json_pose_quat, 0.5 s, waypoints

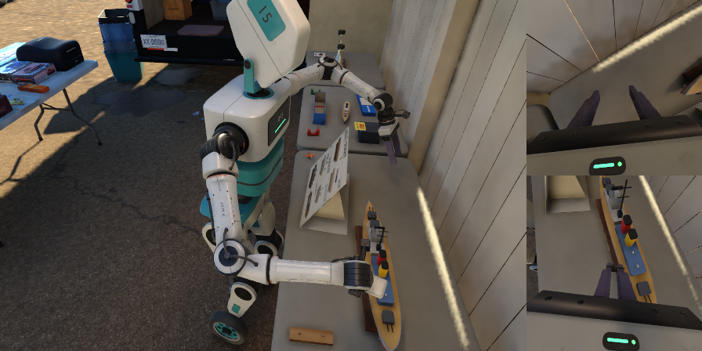R 522 -280 150, 10 56 -82, 99 -15 2, 13. L 549 399 181, 41 -7 -91, -17 -99 0, 70. Base. Camera 479 -948 1016, -30 73 -61, 92 38 0
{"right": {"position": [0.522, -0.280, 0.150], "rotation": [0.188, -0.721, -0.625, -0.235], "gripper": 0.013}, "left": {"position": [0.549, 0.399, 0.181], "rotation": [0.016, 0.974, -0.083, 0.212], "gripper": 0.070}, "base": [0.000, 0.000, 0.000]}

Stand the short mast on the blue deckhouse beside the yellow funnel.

{"right": {"position": [0.565, -0.241, 0.144], "rotation": [0.172, -0.626, -0.746, -0.148], "gripper": 0.009}, "left": {"position": [0.549, 0.399, 0.180], "rotation": [0.017, 0.974, -0.083, 0.212]}}
